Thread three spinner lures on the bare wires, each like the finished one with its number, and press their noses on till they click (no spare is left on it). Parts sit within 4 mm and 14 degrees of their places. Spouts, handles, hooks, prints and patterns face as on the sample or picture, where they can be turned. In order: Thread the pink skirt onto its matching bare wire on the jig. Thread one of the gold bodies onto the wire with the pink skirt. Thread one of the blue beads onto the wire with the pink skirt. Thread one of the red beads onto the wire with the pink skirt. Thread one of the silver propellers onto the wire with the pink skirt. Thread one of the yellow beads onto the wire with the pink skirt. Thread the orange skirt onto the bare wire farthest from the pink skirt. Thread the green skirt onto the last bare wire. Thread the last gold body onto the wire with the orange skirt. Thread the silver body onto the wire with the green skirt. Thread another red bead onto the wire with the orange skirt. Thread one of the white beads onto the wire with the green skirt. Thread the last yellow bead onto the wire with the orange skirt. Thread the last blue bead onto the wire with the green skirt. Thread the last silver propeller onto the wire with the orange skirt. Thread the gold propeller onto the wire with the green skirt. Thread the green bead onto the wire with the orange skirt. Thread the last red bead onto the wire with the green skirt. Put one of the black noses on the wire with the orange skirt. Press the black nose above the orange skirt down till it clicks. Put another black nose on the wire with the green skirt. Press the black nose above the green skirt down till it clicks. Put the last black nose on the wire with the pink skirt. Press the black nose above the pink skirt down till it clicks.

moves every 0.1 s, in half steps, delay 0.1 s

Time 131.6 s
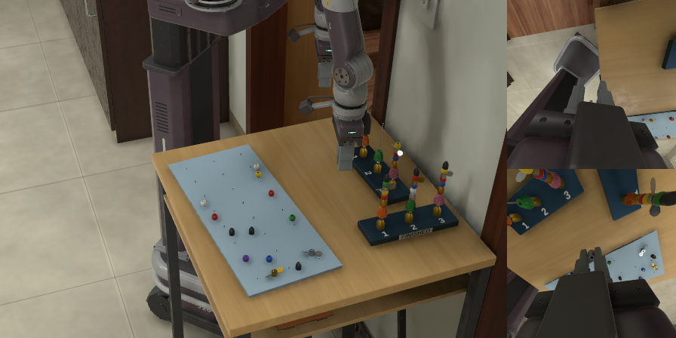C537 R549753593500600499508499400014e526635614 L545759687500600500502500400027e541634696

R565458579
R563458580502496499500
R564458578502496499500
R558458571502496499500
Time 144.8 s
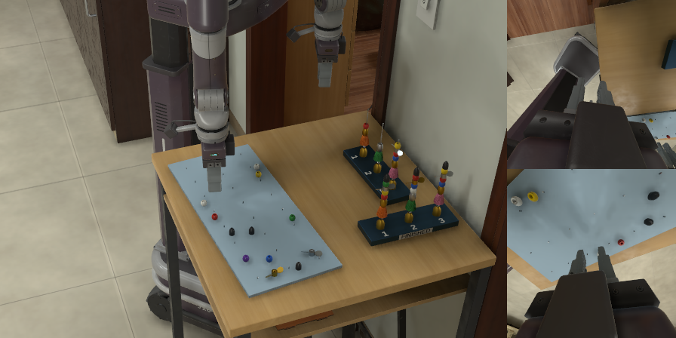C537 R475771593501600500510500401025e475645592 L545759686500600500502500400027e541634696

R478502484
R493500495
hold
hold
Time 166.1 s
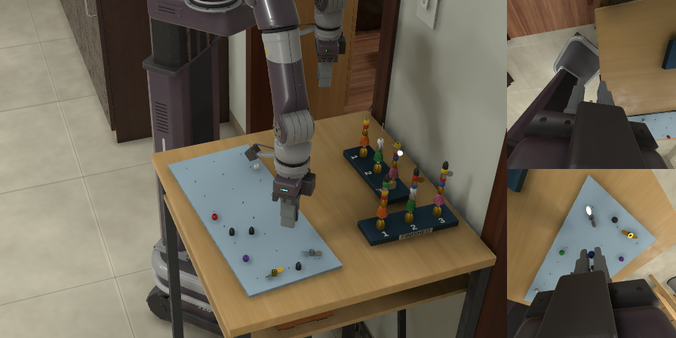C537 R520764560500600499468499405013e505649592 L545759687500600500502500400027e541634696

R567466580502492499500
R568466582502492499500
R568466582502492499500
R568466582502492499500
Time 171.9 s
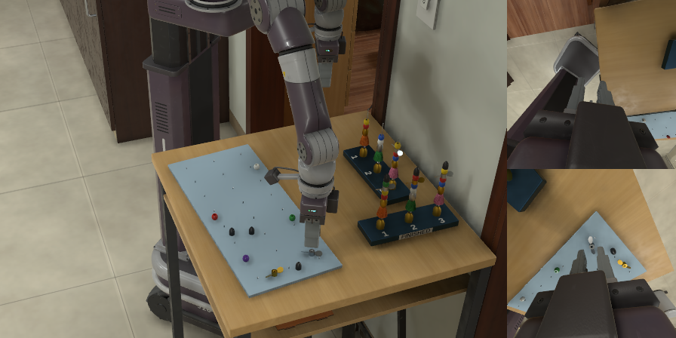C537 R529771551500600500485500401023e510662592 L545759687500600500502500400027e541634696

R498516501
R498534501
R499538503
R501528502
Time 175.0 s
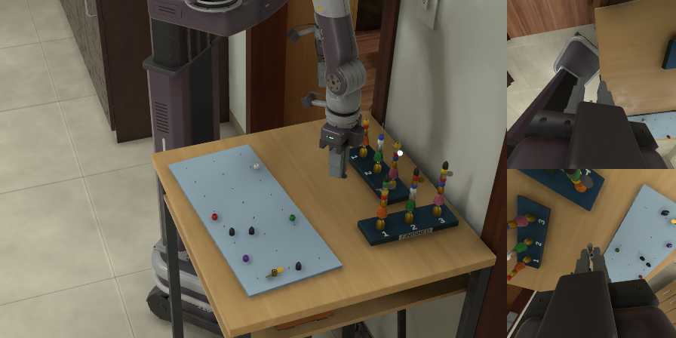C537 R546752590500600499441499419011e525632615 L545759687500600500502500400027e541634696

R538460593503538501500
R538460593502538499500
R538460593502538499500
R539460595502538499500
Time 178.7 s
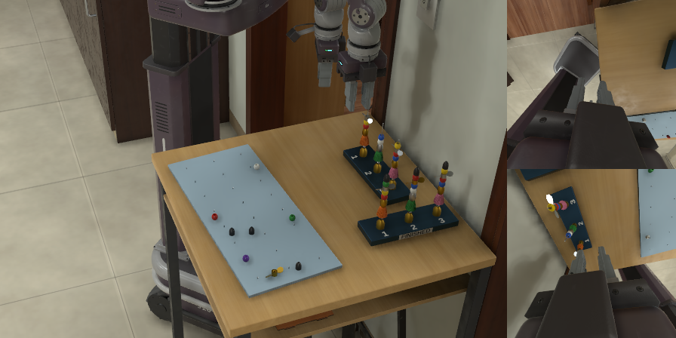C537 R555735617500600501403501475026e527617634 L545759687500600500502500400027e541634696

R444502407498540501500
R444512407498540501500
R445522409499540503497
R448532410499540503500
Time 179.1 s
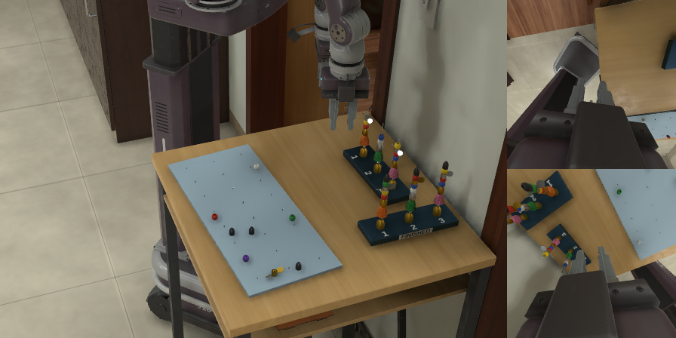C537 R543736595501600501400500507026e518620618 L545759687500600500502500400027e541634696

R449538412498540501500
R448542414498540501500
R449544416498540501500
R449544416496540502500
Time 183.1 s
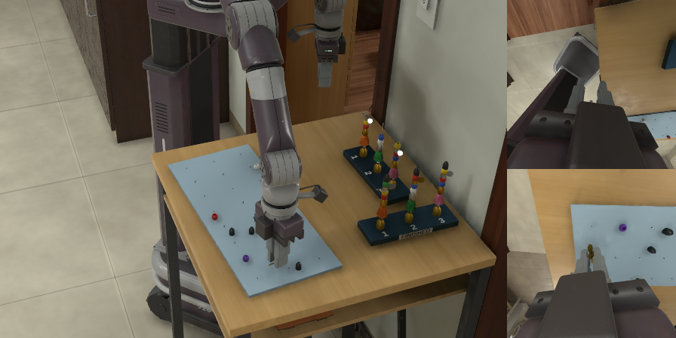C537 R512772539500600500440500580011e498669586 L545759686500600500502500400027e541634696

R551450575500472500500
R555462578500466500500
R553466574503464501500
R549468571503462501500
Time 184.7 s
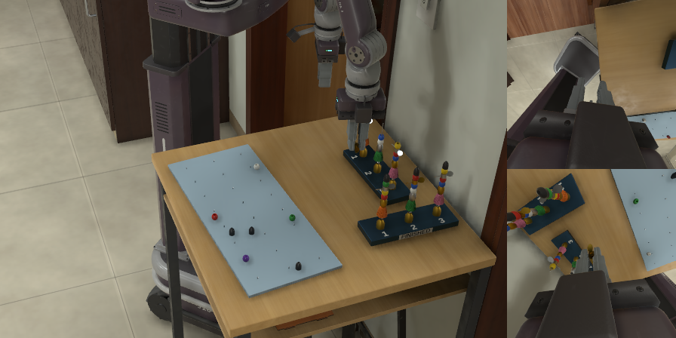C537 R555743597500600499401500490011e528627619 L545759687500600500502500400027e541634696

R553468574503464501500
R555466578502468499500
R555466578500476500500
R545472562500486500500
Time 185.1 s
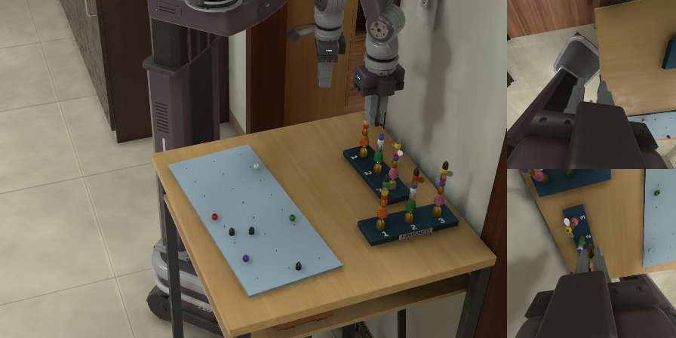C537 R566737612500600500406500466011e532623630 L545759687500600500502500400027e541634696

R530482541
R515492521502498499500
R504496507
hold
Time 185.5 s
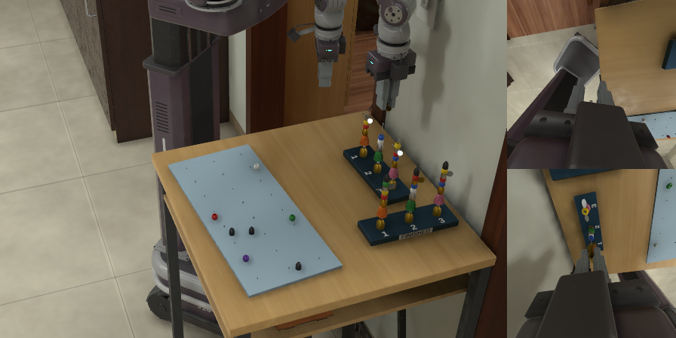C537 R572734619500600500407500462011e535621636 L545759687500600500502500400027e541634696

hold
R499512503
R499528503
R497540504
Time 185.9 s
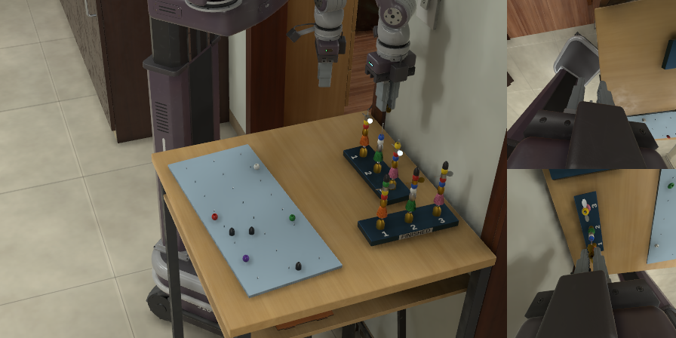C537 R572736619500600500407500462011e535622636 L545759687500600500502500400027e541634696

R499544503
R499536503
R497528504
R499528503
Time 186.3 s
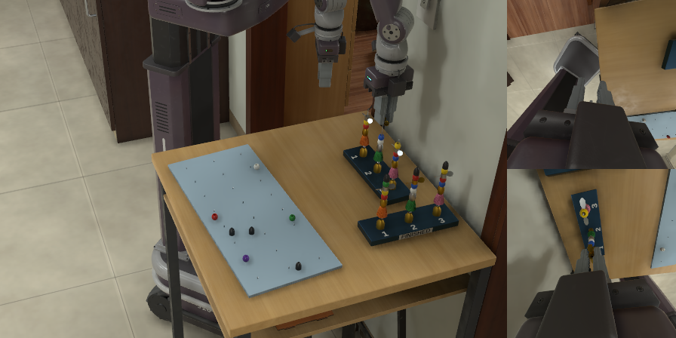C537 R572744619500600500407500462011e538628635 L545759687500600500502500400027e541634696

R496534502
R498532501
R498526501500500500515
R499514503
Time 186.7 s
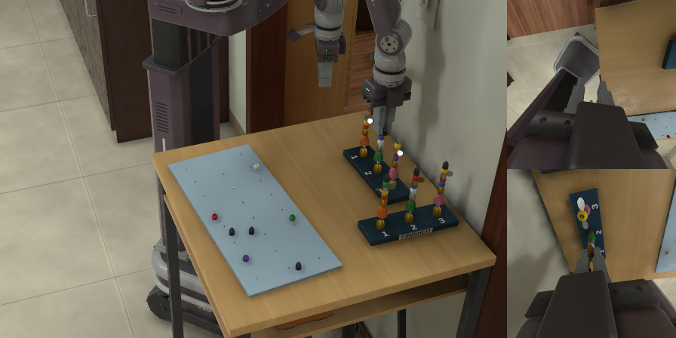C537 R572751619500600500407500462011e541633634 L545759687500600500502500400027e541634696

hold
hold
hold
hold
R500480500
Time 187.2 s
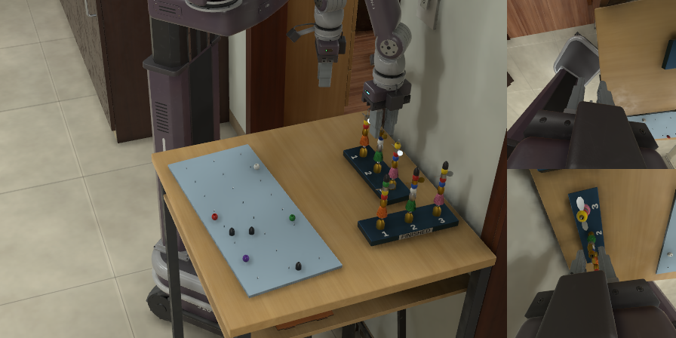C537 R572752619499600500407500462026e541635634 L545759687500600500502500400027e541634696

R497460499
R491440496
R480432488
R460454469
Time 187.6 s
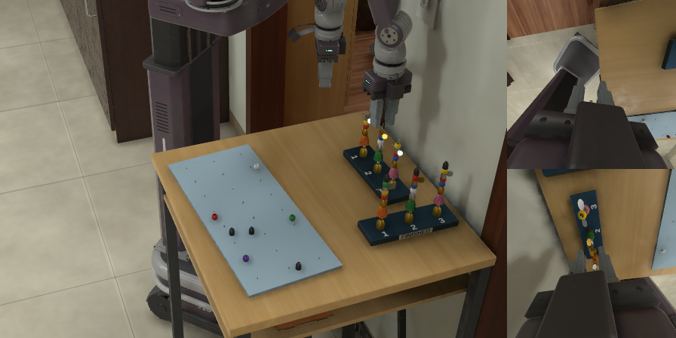C537 R570742618500600500407500462026e537626634 L545759687500600500502500400027e541634696

R438492453
R426524441
R421538437
R417546437
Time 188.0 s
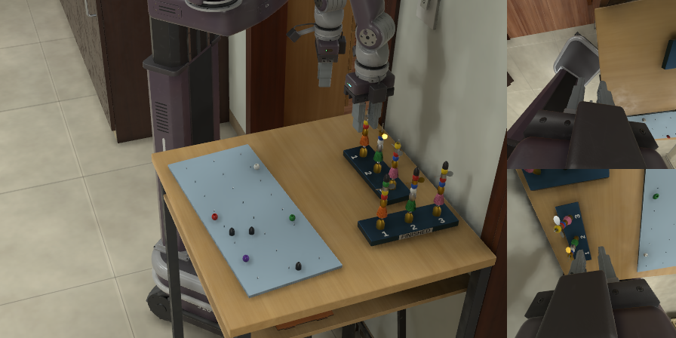C537 R558743608500600501407500462026e532624628 L545759687500600500502500400027e541634696

R418546436498500501497
R417548437
R417548439
R417548439
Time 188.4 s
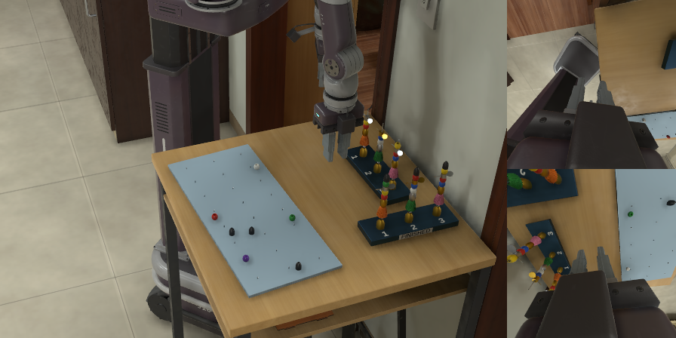C537 R541753595500600501407500462023e525631615 L545759687500600500502500400027e541634696

R419548438
R425554439
R434558448
R454552467
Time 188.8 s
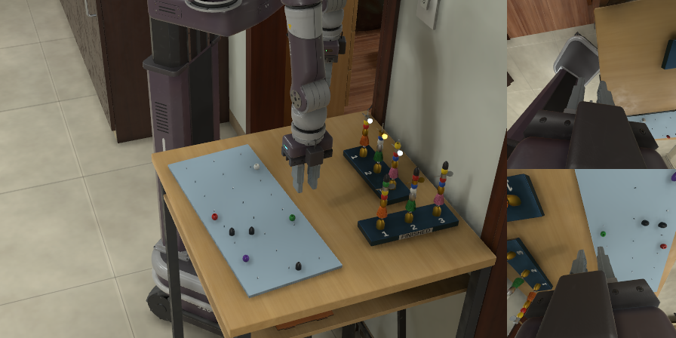C537 R525764582500600501407500462023e515640603 L545759687500600500502500400027e541634696

R474542484
R491522496
R498506501
hold
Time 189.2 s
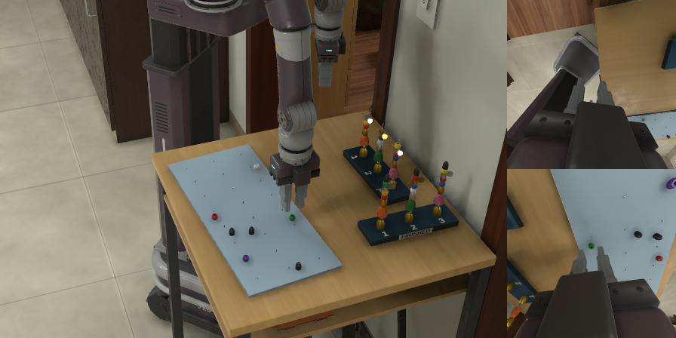C537 R521772578500600500407500462023e511649598 L545759687500600500502500400027e541634696

hold
R498508501
R498518501
R499530503
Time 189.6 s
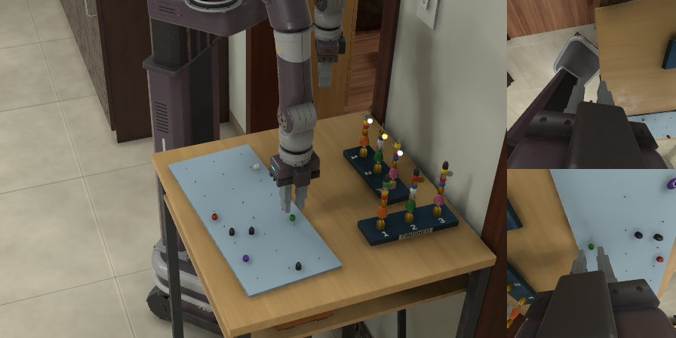C537 R520773578500600500407500462023e511649597 L545759687500600500502500400027e541634696

R499534503
R499528503
R499516503
R499506503
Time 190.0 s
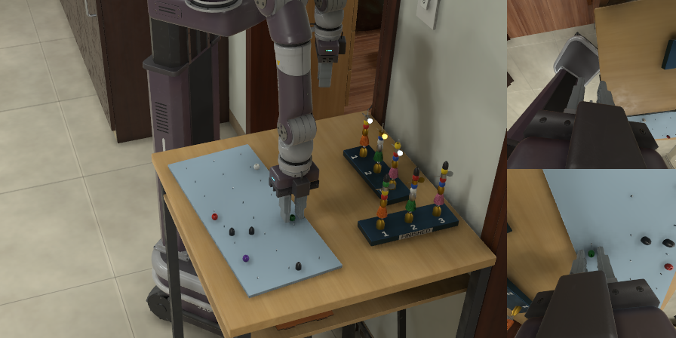C537 R520780578499600500407500462023e512657596 L545759687500600500502500400027e541634696

hold
hold
R501498502499498498486
hold
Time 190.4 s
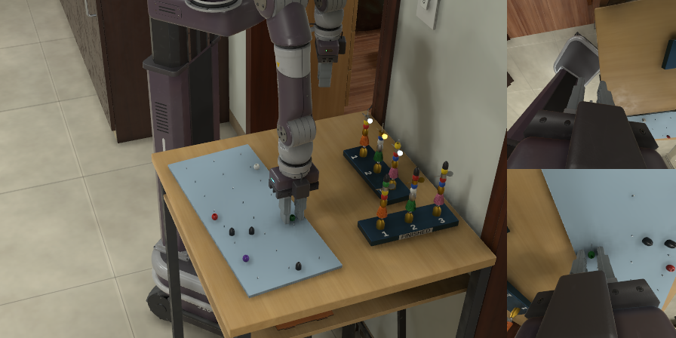C537 R520780578500600500407500462023e512657596 L545759687500600500502500400027e541634696

R499498503500500500500
hold
hold
hold
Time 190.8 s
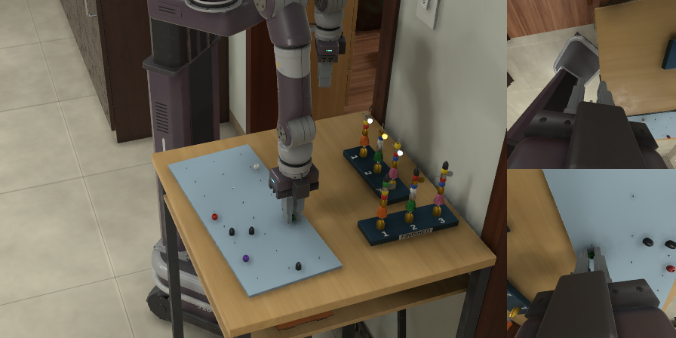C537 R521780578500600500408500462013e512657596 L545759687500600500502500400027e541634696

R500482504
R504464507
R516442523500498500500
R531430543500492500500
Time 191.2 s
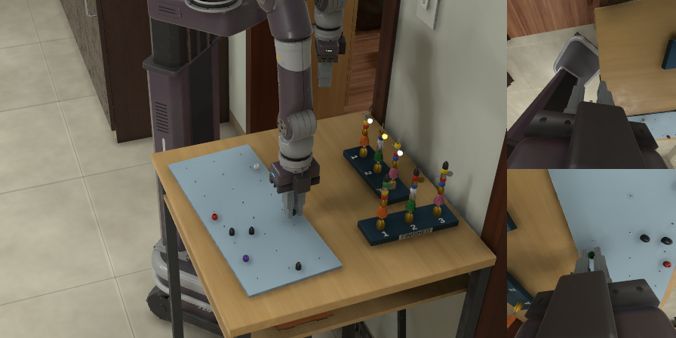C537 R521776579500600500408500462013e512654597 L545759686500600500502500400027e541634696

R546434560500482500500
R555446573501472502500
R560454579503466501500
R562456583502464499500
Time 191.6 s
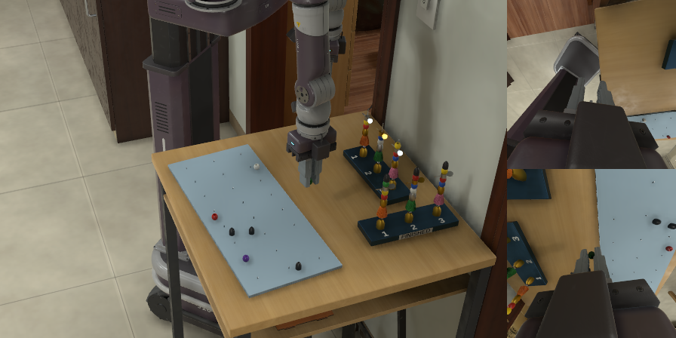C537 R533762594500600499416499446013e521638609 L545759687500600500502500400027e541634696

R562456583502462499500
R560458584502462499500
R562458583502462499500
R561458581502462499500
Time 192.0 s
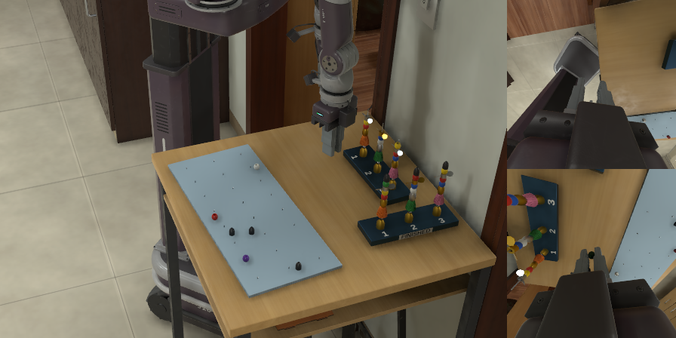C537 R544754608500600499431500428013e528632619 L545759687500600500502500400027e541634696

R562456583501462502500
R560458584501464502500
R560458579502468499500
R556460575502474499500
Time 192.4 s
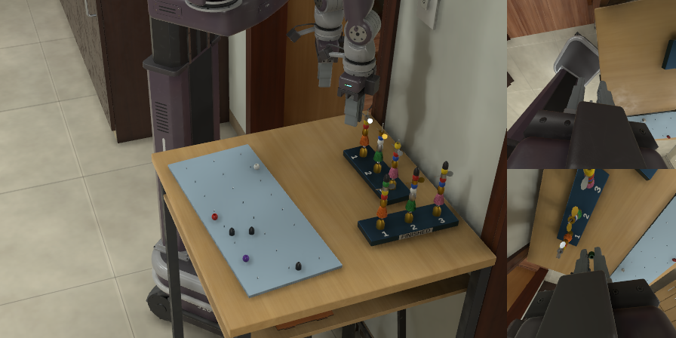C537 R557746625499600499452499412013e534625634 L545759687500600500502500400027e541634696

R543470559502484499500
R529480539
R514490520
R504496507
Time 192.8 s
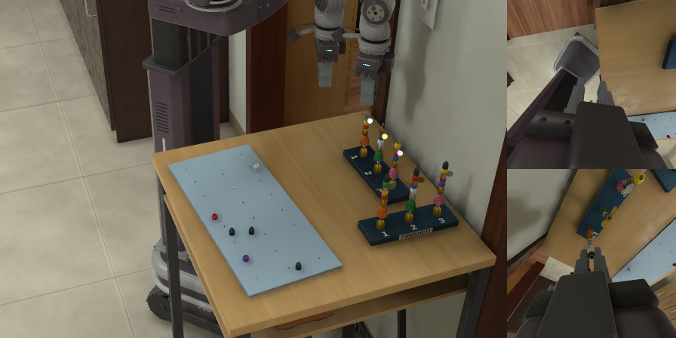C537 R565740635500600500461500408013e536621644 L545759687500600500502500400027e541634696

hold
hold
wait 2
R499508503
R500518500
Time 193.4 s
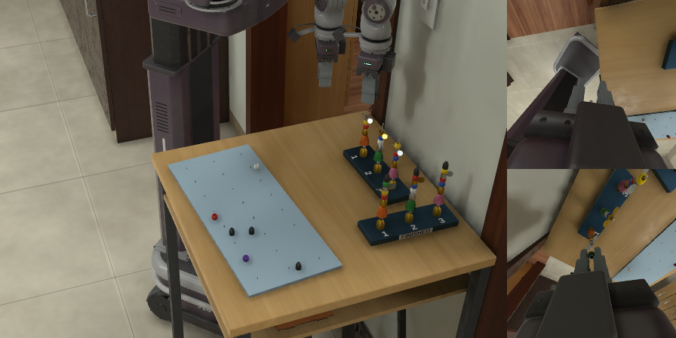C537 R565740635500600500461500408013e536621645 L545759687500600500502500400027e541634696

R500522500
R498522501
R498524501
R496526502
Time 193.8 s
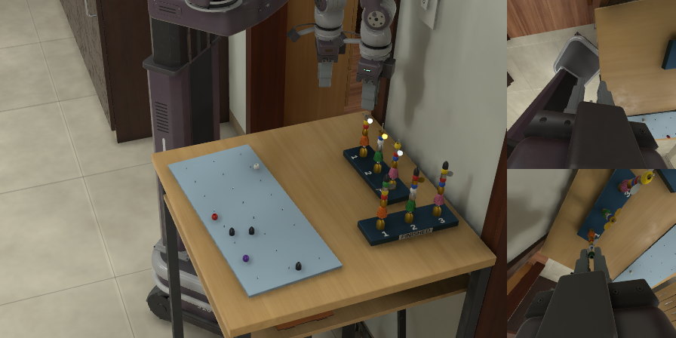C537 R565745635500600500461500408013e538625644 L545759687500600500502500400027e541634696

R499522503
R499518503500500500513
hold
R498502501
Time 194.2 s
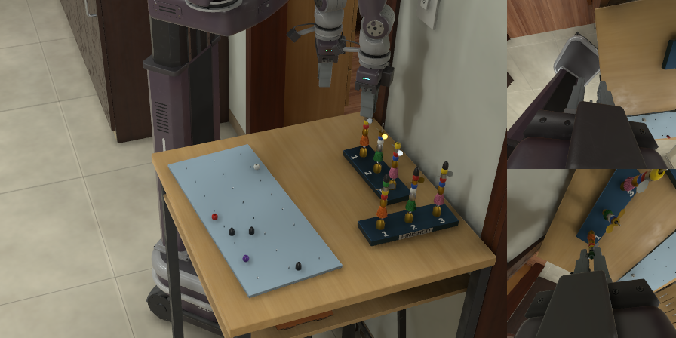C537 R565750635500600500461500408017e540629643 L545759687500600500502500400027e541634696

hold
hold
hold
R498482501
R496464500
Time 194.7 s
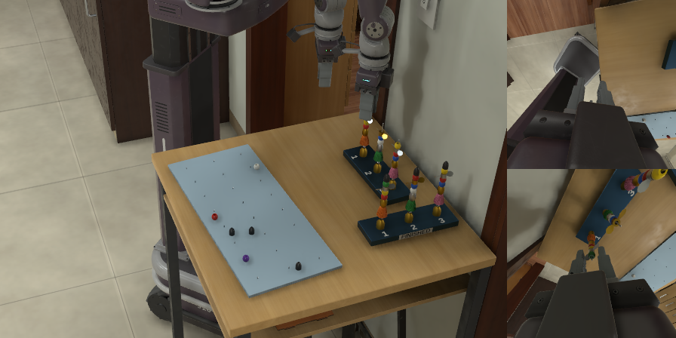C537 R565750635500600500461500408026e540629643 L545759687500600500502500400027e541634696

R482448491
R467444479
R443466464500502500500
R424496451500504500500
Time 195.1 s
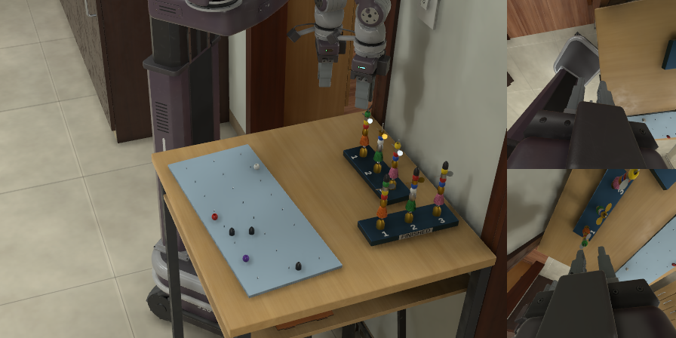C537 R561740632500600500461500408026e535621643 L545759687500600500502500400027e541634696

R414518445500508500500
R410526442498512501500
R409530443499512503500
R409528445498512501500
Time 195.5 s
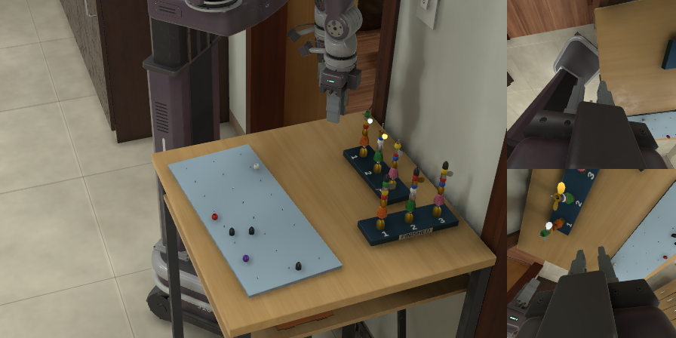C537 R543744620500600500455500411026e527620632 L545759687500600500502500400027e541634696

R409528445498514501500
R409528445498514501497
R409528443500512500500e438528439 Le504500498
R410528442500512500500
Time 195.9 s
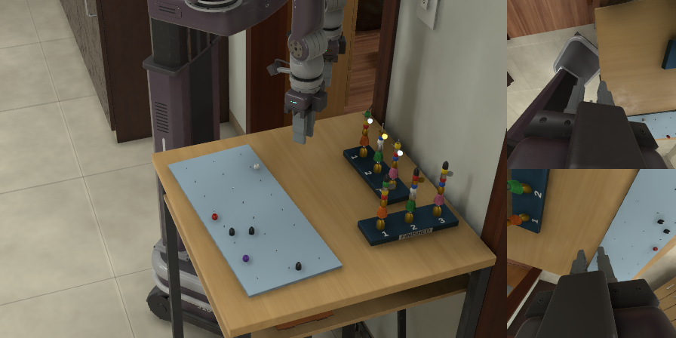C537 R524750609500600500447500415023e519624619 L545759687500600500502500400027e541634696

R410526442500512500500
R410526442500514500500
R412526441500514500500
R413526439498512501500
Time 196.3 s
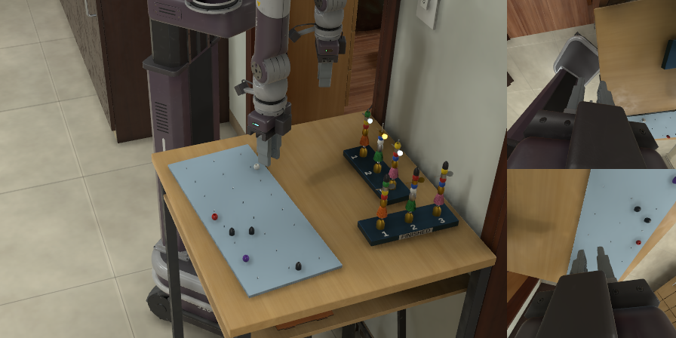C537 R505757597500600501439501421023e505630605 L545759687500600500502500400027e541634696

R413526439498512501500
R412528441498512501500
R416534444498510501500
R426542448498508501500
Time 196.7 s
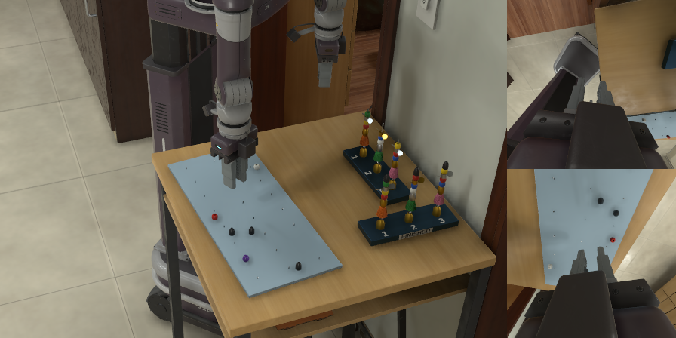C537 R487763586500600500433500426023e488636595 L545759687500600500502500400027e541634696

R451540464
R475534481500502500500
R491518491
Re496518549
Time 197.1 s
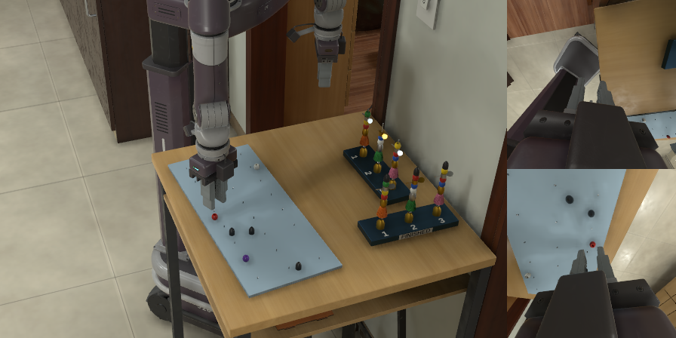C537 R478772579500600501431500428023e479646588 L545759687500600500502500400027e541634696

Re498512553
Re498512555
Re498512553
Re498512553
R499500503e499512552
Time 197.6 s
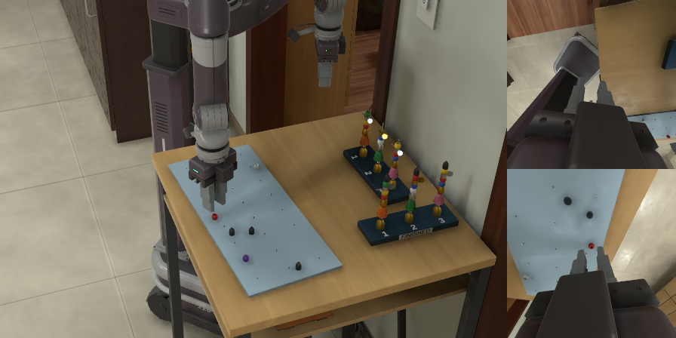C537 R478771579500600500431500428023e479646588 L545759687500600500502500400027e541634696

R501500502
hold
hold
hold
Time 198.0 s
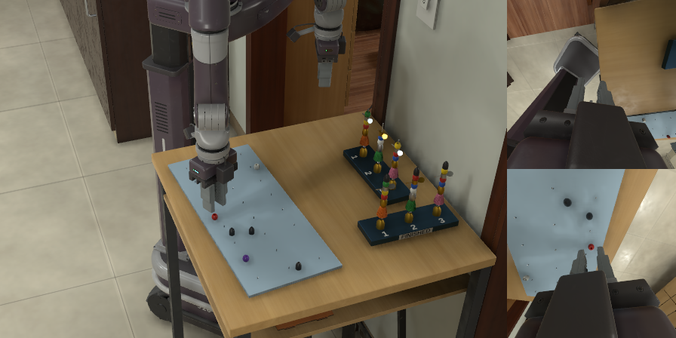C537 R479771579500600500431500428023e479647594 L545759687500600500502500400027e541634697

hold
R499508503
R500518504
R500530504
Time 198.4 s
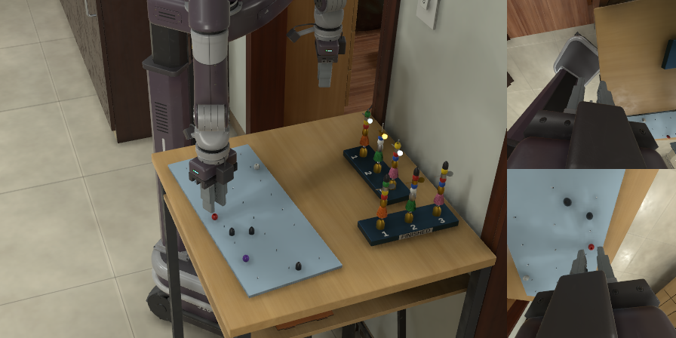C537 R479773579500600500431500428023e478649594 L545759687500600500502500400027e541634696

R499534503
R499528503
R499518503
hold
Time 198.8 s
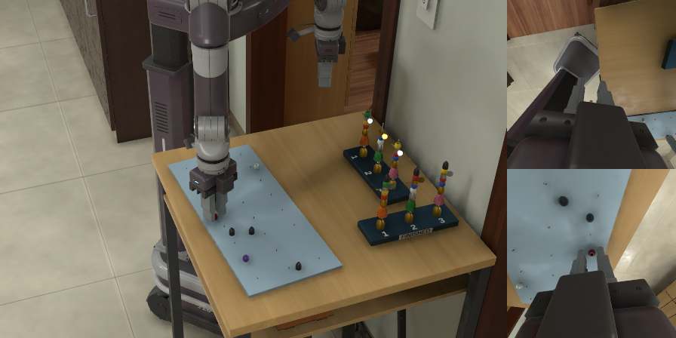C537 R478780579500600500431500428023e478655592 L545759687500600500502500400027e541634696

hold
hold
R501498502500500500487
hold
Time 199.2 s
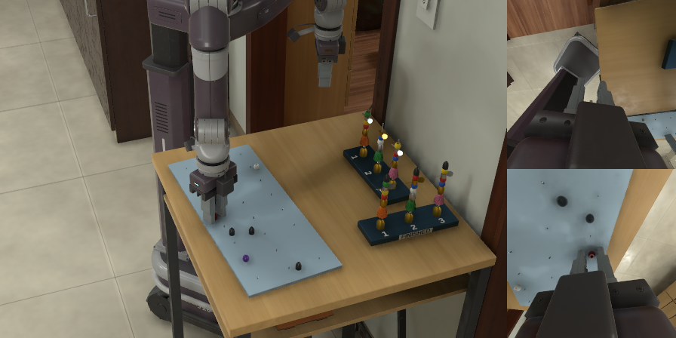C537 R478780579500600500431500428023e478655592 L545759687500600500502500400027e541634696

hold
hold
R499498503
R499498503498500501496
hold
